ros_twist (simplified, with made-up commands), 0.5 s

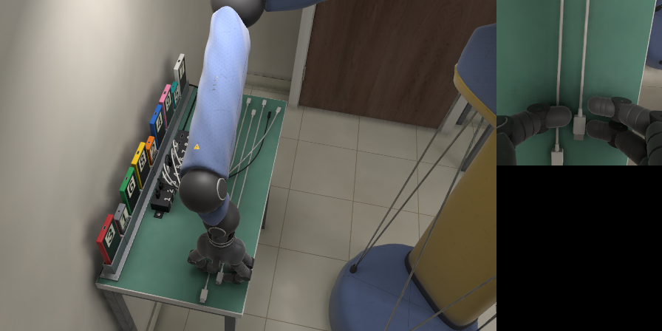R 710 -138 802, 0 -1 -100, -81 59 -1, 17, tips 0 -21 158, 15 19 160, -15 19 160. Base. Camera 896 324 1889, -28 -54 -79, -91 41 4

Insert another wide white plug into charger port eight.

twist: {linear: {x: 0.000, y: 0.000, z: 0.000}, angular: {x: 0.00, y: 0.00, z: 0.00}}
gripper: {position: 0.007}
thumb: {thumb_x: 0.000, thumb_y: 0.003, thumb_z: 0.001}
index: {index_x: 0.000, index_y: -0.017, index_z: 0.000}
middle: {middle_x: 0.000, middle_y: -0.010, middle_z: 0.000}
cmd_vel: {linear: {x: 0.000, y: 0.000}, angular: {z: 0.000}}
